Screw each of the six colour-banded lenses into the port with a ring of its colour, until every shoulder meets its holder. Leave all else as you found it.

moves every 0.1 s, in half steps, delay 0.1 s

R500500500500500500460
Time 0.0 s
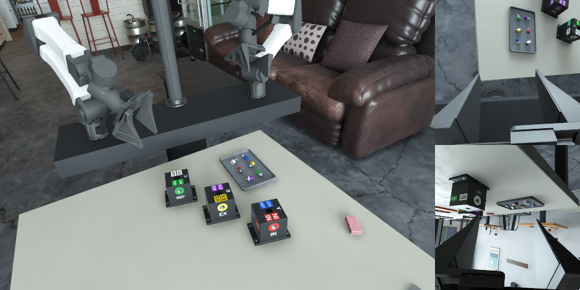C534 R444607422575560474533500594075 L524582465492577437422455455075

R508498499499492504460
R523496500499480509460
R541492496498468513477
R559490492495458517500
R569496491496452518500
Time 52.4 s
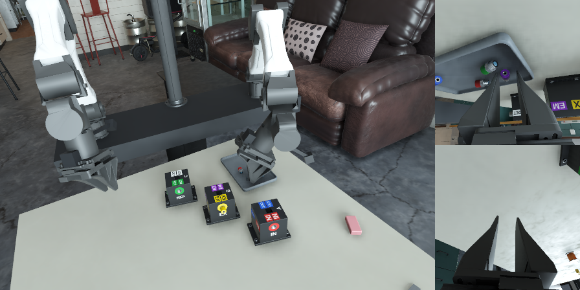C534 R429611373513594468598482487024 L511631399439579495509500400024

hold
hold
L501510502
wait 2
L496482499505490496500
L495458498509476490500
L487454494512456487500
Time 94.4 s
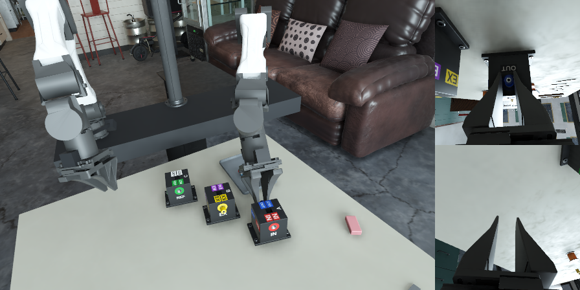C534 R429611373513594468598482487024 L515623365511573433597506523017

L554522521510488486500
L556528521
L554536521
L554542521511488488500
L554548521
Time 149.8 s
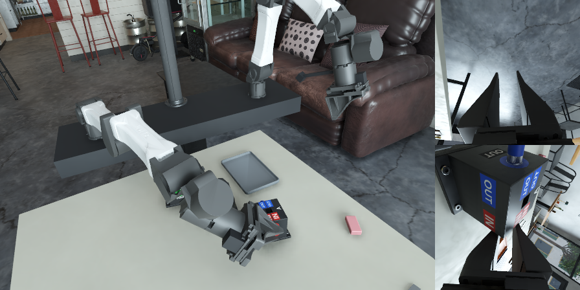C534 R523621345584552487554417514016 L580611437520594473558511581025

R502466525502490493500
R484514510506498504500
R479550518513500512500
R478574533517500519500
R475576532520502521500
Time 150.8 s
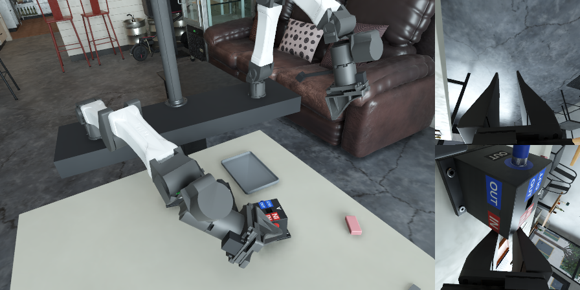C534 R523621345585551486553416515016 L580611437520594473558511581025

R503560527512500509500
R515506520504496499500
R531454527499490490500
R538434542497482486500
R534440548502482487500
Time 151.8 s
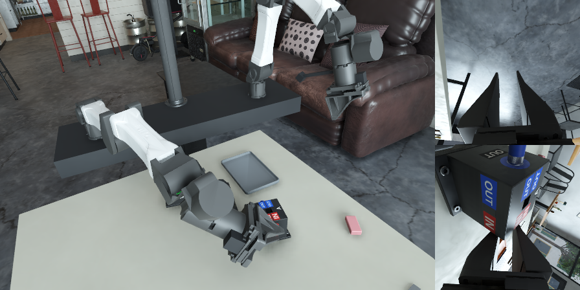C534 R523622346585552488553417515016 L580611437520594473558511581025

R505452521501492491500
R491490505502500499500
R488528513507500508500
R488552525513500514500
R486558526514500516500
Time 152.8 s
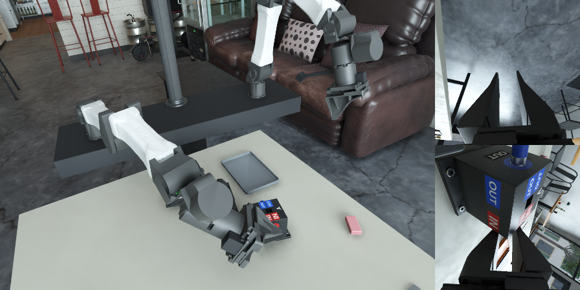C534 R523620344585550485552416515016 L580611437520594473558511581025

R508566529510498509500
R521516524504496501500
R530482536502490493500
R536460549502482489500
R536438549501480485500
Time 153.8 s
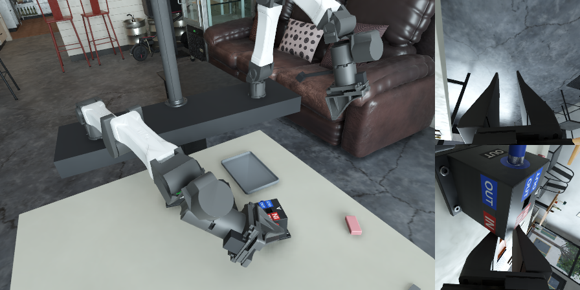C534 R524619345586549486551416517016 L580611437520594473558511581025

R496482531508492499500
R481516511508500506500
R477554519513500512500
R474576535519500523500
R471576531521502524500
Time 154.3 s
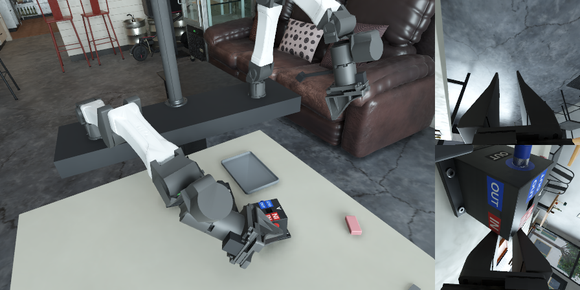C534 R522625346584553488554417513016 L580611437520594473558511581025

R474572528
R478576529519502523500
R480592533
R482602534521500522500
R488598532519500519500
R503550522510500509500
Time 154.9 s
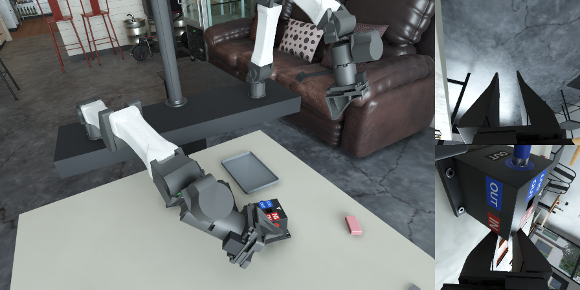C534 R523621345585551486552416516016 L580611437520594473558511581025

R519490512499498496500
R530460526499490490500
R537434538499484485500
R533432546502482487500
R527436548
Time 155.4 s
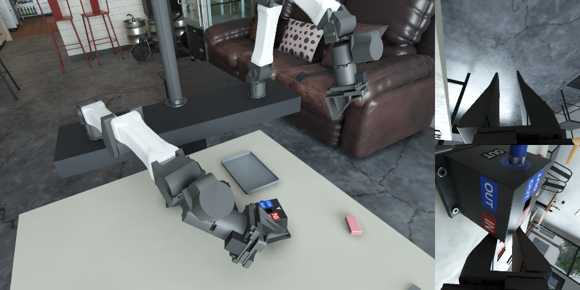C534 R524620345586549486551415516016 L580611437520594473558511581025

R527430548502482487500
R523434549504482488500
R521428548
R522422545
R525420542
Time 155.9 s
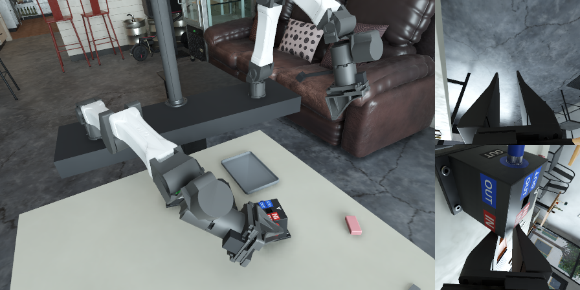C534 R523621346585552488553416514016 L580611437520594473558511581025

R530412538
hold
hold
hold
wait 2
R506468523502492493500
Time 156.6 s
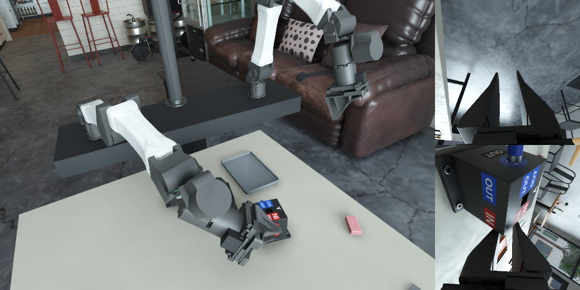C534 R522620346585551487553416515016 L580611437520594473558511581025

R484508510506500504500
R479548518513500514500
R480576533518500521500
R478592535522500522500
R482594534522500522500
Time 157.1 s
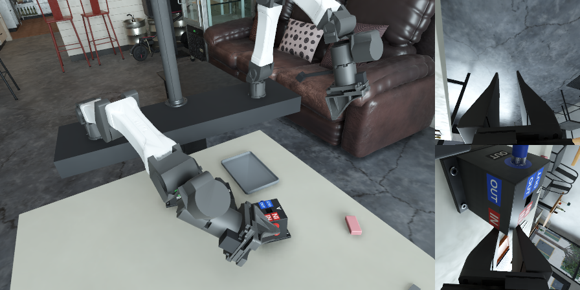C534 R521622346584553487555418514016 L580611437520594473558511581025

R486598532
R490604533520500521500
R491612535519500519500
R493610534519500519500
R507550521506498506500
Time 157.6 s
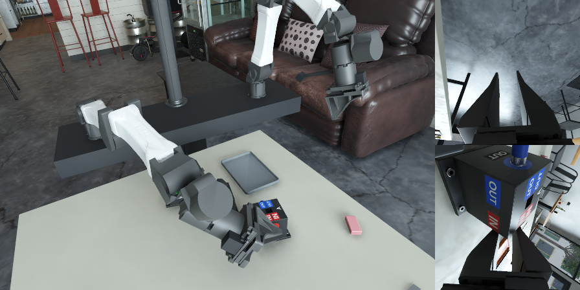C534 R523621345585552486553417514016 L580611437520594473558511581025

R522492515498496494500
R531462529498490488500
R537434540499482485500
R532428544
R525434548502482489500
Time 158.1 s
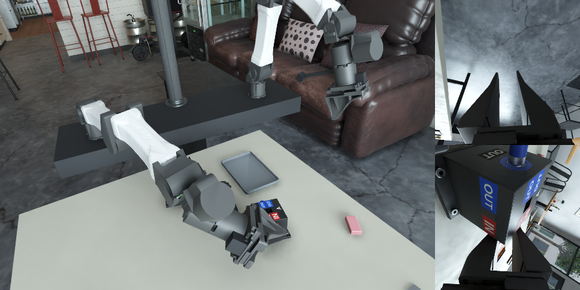C534 R525621345587548486550415517016 L580611437520594473558511581025

R520442552507482491500
R518438551507482491500
R519428548
R515432543505484490500
R502462523502492495500
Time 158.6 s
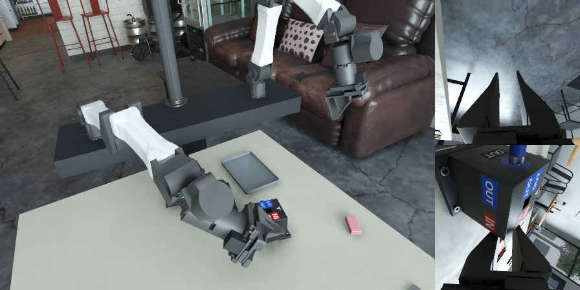C534 R523621346585551488553416515016 L580611437520594473558511581025

R486504507503500503500
R478544516511502513500
R480568533517500519500
R479568531519502519500
R480576533520502521500
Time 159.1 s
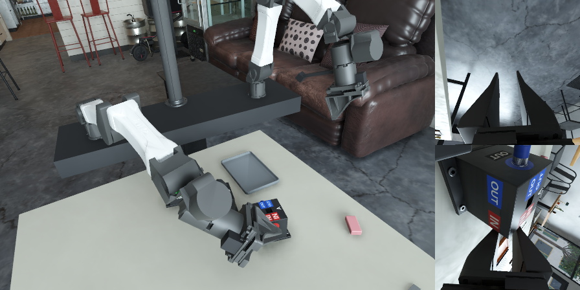C534 R521624346584553487555417514016 L580611437520594473558511581025

R480588534
R482598534
R488602534520500521500
R494598532517500517500
R504552524507498508500
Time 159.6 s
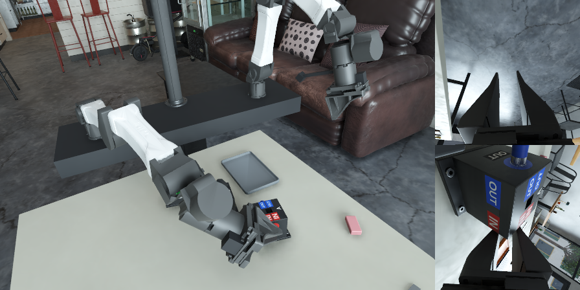C534 R523621345585551487552416515016 L580611437520594473558511581025

R520490516499496496500
R531454527496490489500
R536438542499484485500
R535430545499482485500
R530432544502482487500
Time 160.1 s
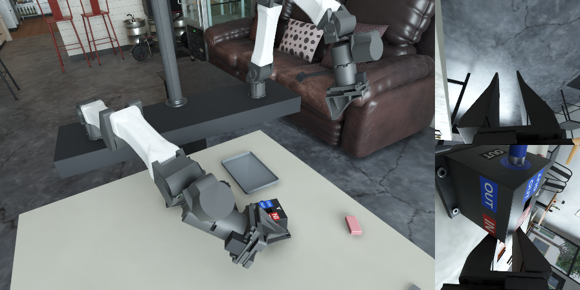C534 R524621346586549487550415516016 L580611437520594473558511581025

R525432546504482488500
R523430547505482490500
R520428546
R515434543504484488500
R498466526505492496500
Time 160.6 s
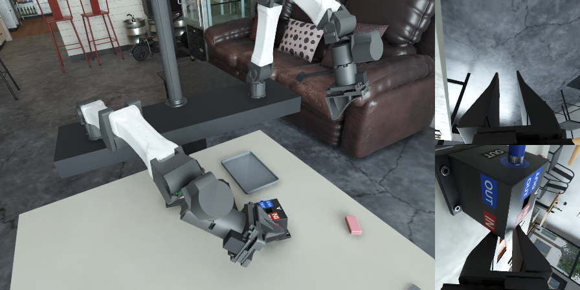C534 R523620346585551487552416516016 L580611437520594473558511581025

R482500508506500504500
R480538515510500511500
R481560530517500519500
R476568529519502523500
R477584531
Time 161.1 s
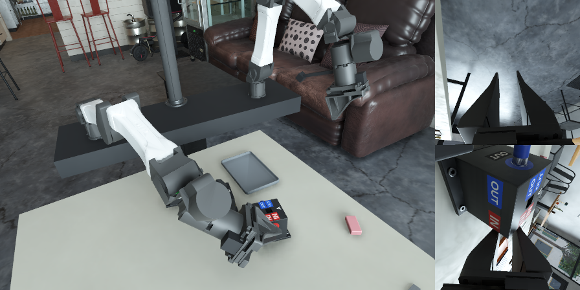C534 R521623346584553487554417514016 L580611437520594473558511581025

R480594533
R484598533
R487606534522500520500
R491606535519498517500
R504562528511498507500
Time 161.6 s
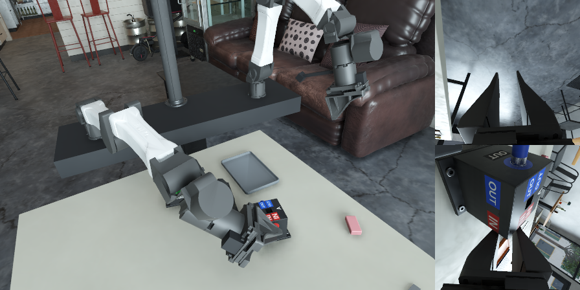C534 R523620344585551485553417515016 L580611437520594473558511581025

R516506522503496497500
R530458530499490490500
R538428542497482486500
R533430546500482487500
R526434550505482490500
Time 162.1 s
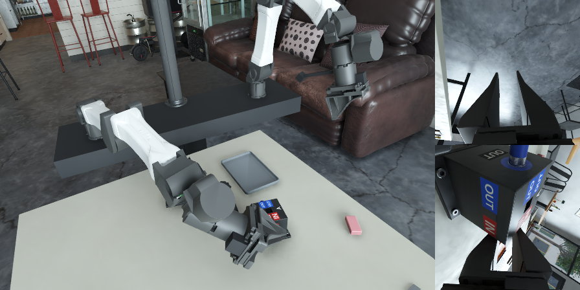C534 R525620345587547486549415517016 L580611437520594473558511581025

R520444552508482493500
R518432551506482492500
R518426551
R514430546504484488500
R502456525504492494500
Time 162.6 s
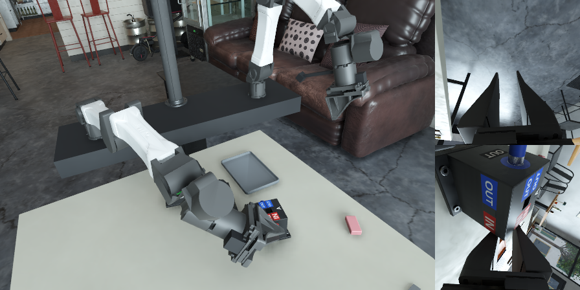C534 R523622346585551488553416515016 L580611437520594473558511581025

R488492508503500501500
R483526517508500510500
R483554529514500516500
R484556527516500516500
R486562526
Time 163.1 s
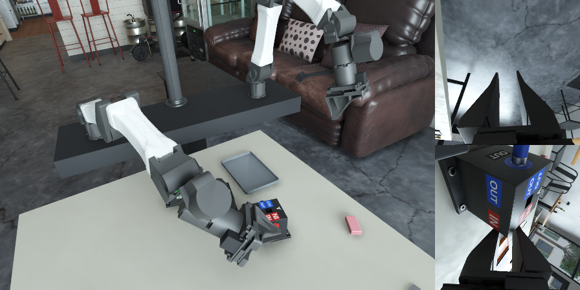C534 R520626347582556488557418512016 L580611437520594473558511581025

R488576527
R488592532
R490604533519500519500
R493600534517498517500
R510544522506496506500
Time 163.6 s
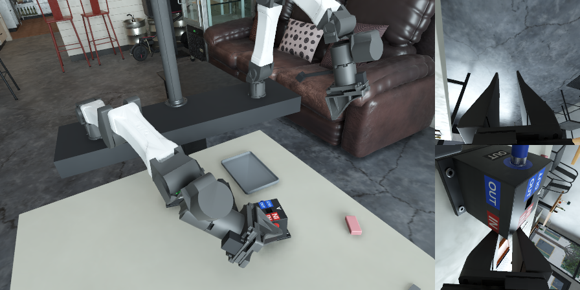C534 R523622345584552486554417514016 L580611437520594473558511581025

R525482512498496494500
R531454529500490489500
R535444547503480484500
R536448553505478483500
R531450553505478485500
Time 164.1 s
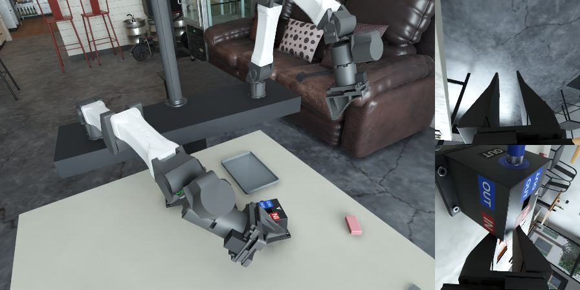C534 R524618344586549484552416517016 L580611437520594473558511581025

R530440551505478483500
R530436549505478483500
R532434548
R528430550502480480500
R526432550
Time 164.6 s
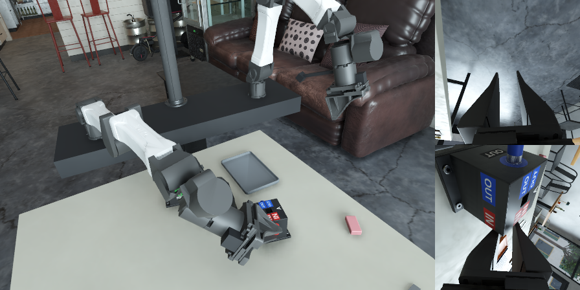C534 R523620345584552487554417515016 L580611437520594473558511581025

hold
hold
hold
hold
hold
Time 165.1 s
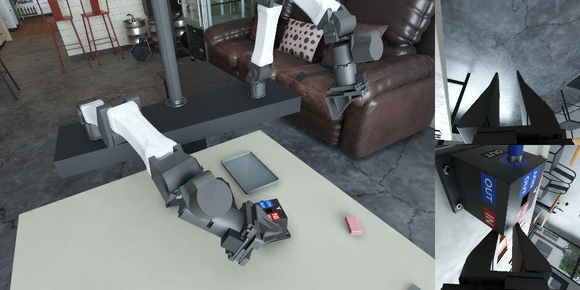C534 R522622346584553488554417514016 L580611437520594473558511581025

R510456518501492491500
R489506506503500503500
R479550518512502515500
R471580533521502524500
R472590535522502526500
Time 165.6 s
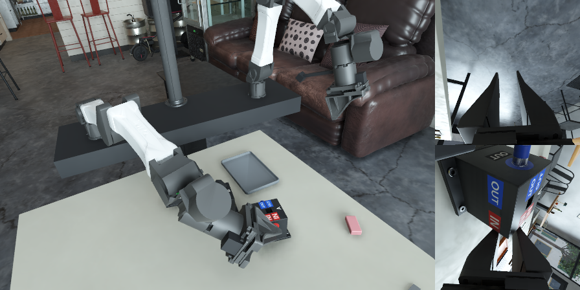C534 R522622346585551487553416515016 L580611437520594473558511581025

R476594534
R480596533524502526500
R484600533523502524500
R487608534521502522500
R491608535517500519500
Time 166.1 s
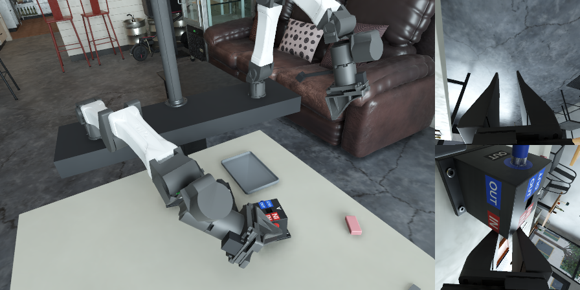C534 R523621345585551486553416515016 L580611437520594473558511581025

R505558526510498509500
R522492515499496496500
R533464529496490489500
R539448546499482484500
R537436546499480484500
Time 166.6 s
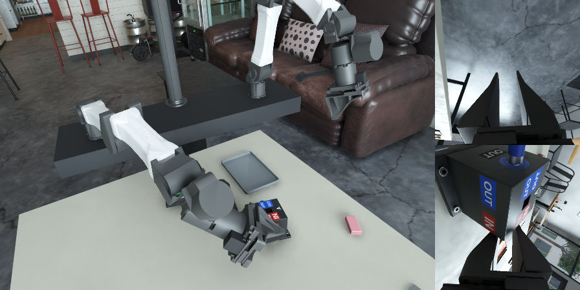C534 R524621345586549487551415515016 L580611437520594473558511581025

R532426544499482485500
R527430548502482489500
R523430549504482488500
R519428548
R515430543504486488500
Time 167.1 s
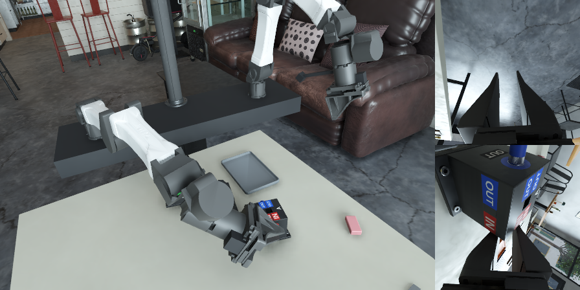C534 R523622346585551488552416515016 L580611437520594473558511581025

R503458522502494495500
R491494503503500501500
R487530511508500510500
R486558528515500518500
R483578529518502521500
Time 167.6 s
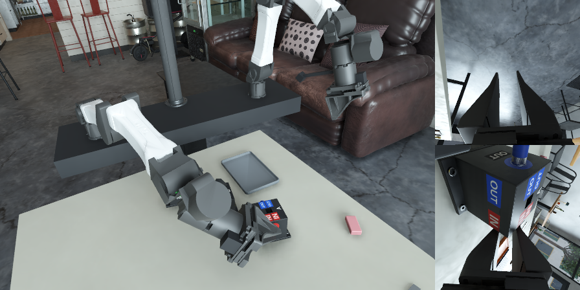C534 R521623346584553487555417514016 L580611437520594473558511581025

R481592532522500522500
R484598533
R487604534522500520500
R487616536520500521500
R490614537519498519500
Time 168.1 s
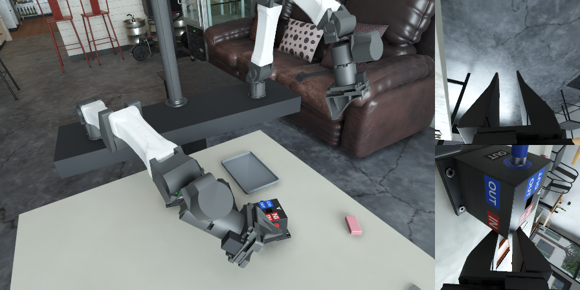C534 R523621345585551485553416515016 L580611437520594473558511581025

R505556528509498507500
R521494518501496496500
R533448529498490488500
R536430542499482484500
R532434548501480485500
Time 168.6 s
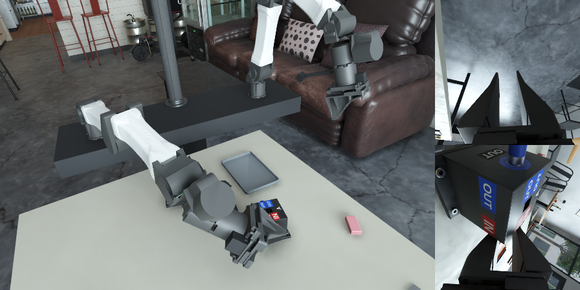C534 R525621345586549486551415516016 L580611437520594473558511581025

R529430547502480487500
R525428548504480488500
R520430550507482489500
R520434550
R517432543504482486500
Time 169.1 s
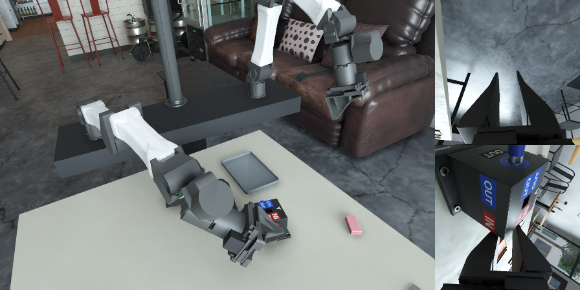C534 R523621346585551487553416515016 L580611437520594473558511581025

R503456522502490493500
R489490504503500501500
R483530512508500510500
R483554531514500516500
R477564531517502519500
